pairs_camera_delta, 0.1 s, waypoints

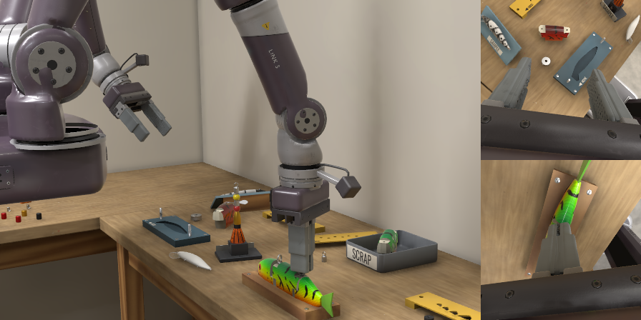R 94 157 1182, 2 98 19, -55 17 -82, 2. L -190 -64 1697, 63 74 -22, -50 18 -84, 71. Base. Camera 446, -3 -98 -18

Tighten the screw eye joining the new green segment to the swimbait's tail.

R: position x=+0 y=+0 z=+1 rotation rx=+0.0 ry=+14.6 rz=+2.6 grip=-2 | L: position x=+0 y=+0 z=+0 rotation rx=+0.1 ry=+0.9 rz=-0.3 | base forward=+0 left=+0 turn_left=+0.0
